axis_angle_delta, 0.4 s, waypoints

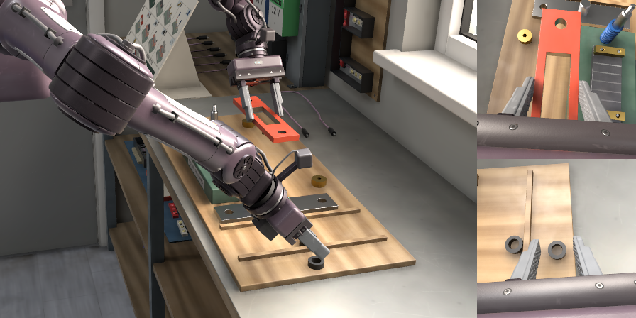R 523 -322 57, 68 3 -73, 5 -100 0, 42. L 574 89 130, 4 -61 -79, -100 -5 0, 56. Base. Camera 60 -1318 698, 28 87 -41, 95 -30 3

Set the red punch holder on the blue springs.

right position: 0.0 0.0 0.0; rotation: 0.80 -0.41 -0.44 0.1
left position: -8.2 -3.1 4.4; rotation: -0.09 0.15 -0.98 2.4; gripper: 4.6
base: 0.0 0.0 0.0
